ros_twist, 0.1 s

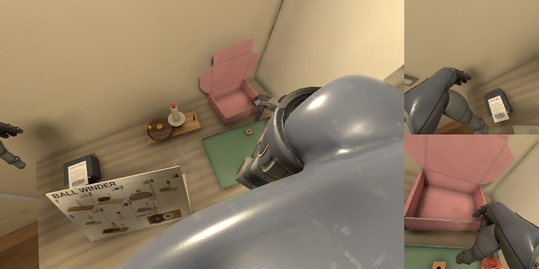R 360 -539 115, 13 12 -99, 84 -54 4, 61, tips 15 -5 124, 15 98 126, 7 44 75, -10 40 66, -21 39 59. L 508 289 391, 0 0 -100, -100 0 0, 96, tips 15 12 123, 21 -106 124, 4 -106 125, -13 -107 122, -28 -104 102. Base. Head -33 62. Camera 87 -35 796, 39 -26 -88, -55 -84 0

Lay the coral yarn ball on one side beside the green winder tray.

right_twist: {linear: {x: -0.190, y: -0.178, z: -0.017}, angular: {x: -0.22, y: 0.15, z: 0.88}}
right_gripper: {position: 0.060}
right_thumb: {thumb_x: 0.000, thumb_y: 0.000, thumb_z: 0.000}
right_index: {index_x: 0.000, index_y: 0.000, index_z: 0.000}
right_middle: {middle_x: 0.000, middle_y: 0.000, middle_z: 0.000}
right_ring: {ring_x: 0.000, ring_y: 0.000, ring_z: 0.000}
right_little: {little_x: 0.000, little_y: 0.000, little_z: 0.000}
left_twist: {linear: {x: 0.000, y: 0.000, z: 0.000}, angular: {x: 0.00, y: 0.00, z: 0.00}}
left_gripper: {position: 0.096}
left_thumb: {thumb_x: 0.000, thumb_y: 0.000, thumb_z: 0.000}
left_index: {index_x: 0.000, index_y: 0.000, index_z: 0.000}
left_middle: {middle_x: 0.000, middle_y: 0.000, middle_z: 0.000}
left_ring: {ring_x: 0.000, ring_y: 0.000, ring_z: 0.000}
left_little: {little_x: 0.000, little_y: 0.000, little_z: 0.000}
cmd_vel: {linear: {x: 0.000, y: 0.000}, angular: {z: 0.00}}
head: {pan: 0.00, tilt: 0.00}
